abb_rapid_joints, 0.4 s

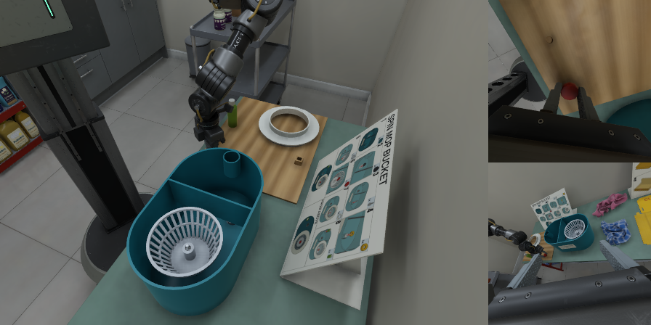R joints 73 65 -43 144 -62 0 -44, 442 -199 460, 47 69 -55, 66 -69 -30, 110. L joints 73 49 -122 118 -53 -30 57, 335 331 36, 0 0 -100, 100 -8 0, 30. Torso joints 916. Base. Camera 931 16 705, -54 41 -74, 60 80 0
T_ROB_R: MoveAbsJ [73.4,65.4,-42.7,143.8,-62.2,-0.1,-43.8], vmax, fine, tool0;
T_ROB_R: g_MoveTo 110.0;
T_ROB_L: MoveAbsJ [73.1,49.4,-122.1,118.2,-53.3,-29.7,57.3], vmax, fine, tool0;
T_ROB_L: g_MoveTo 30.5;
Set_torso [916.4];
Set_base [0.0,0.0,0.0];

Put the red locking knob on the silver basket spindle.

T_ROB_R: MoveAbsJ [73.3,65.3,-42.7,143.8,-62.1,-0.1,-43.8], vmax, fine, tool0;
T_ROB_L: MoveAbsJ [78.8,50.5,-122.6,123.9,-57.9,-27.9,62.7], vmax, fine, tool0;
T_ROB_L: g_MoveTo 26.8;
